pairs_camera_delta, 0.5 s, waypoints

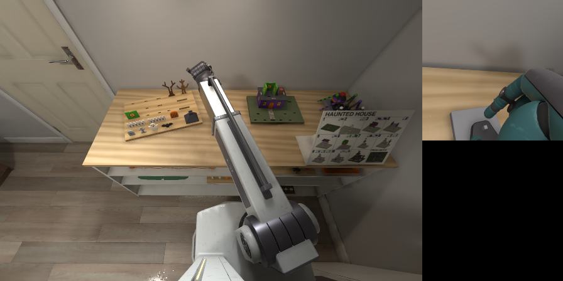R -10 -283 924, -13 48 87, 65 -62 44, 7, tips 22 27 122, 21 69 123, 5 29 74, -8 26 70, -17 29 63. Base. Head 0 57. Camera 799, 0 -54 -84

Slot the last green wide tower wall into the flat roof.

position x=-200 y=+32 z=-3 rotation rx=+2.7 ry=-16.3 rz=-18.5 grip=-1 thumb thumb_x=+0 thumb_y=+0 thumb_z=+0 index index_x=+0 index_y=+0 index_z=+0 middle middle_x=+0 middle_y=+0 middle_z=+0 ring ring_x=+0 ring_y=+0 ring_z=-2 little little_x=+1 little_y=+1 little_z=+1 | base forward=+0 left=+0 turn_left=+0.0
